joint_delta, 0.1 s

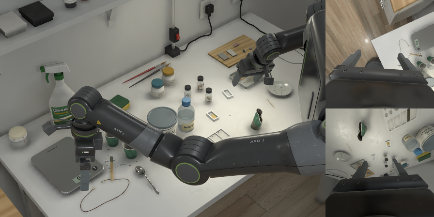R joints -36 54 132 20 -78 -87, 254 -467 212, 27 -31 -91, 89 44 11, 72. L joints 62 -5 51 -5 -106 31, 690 95 338, 11 14 -98, 28 -96 -10, 110. Torso joints 866. Camera 373 1011 1386, 9 -74 -66, -100 -10 -2

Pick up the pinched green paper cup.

R465487518453518399500 L501500499500501500500
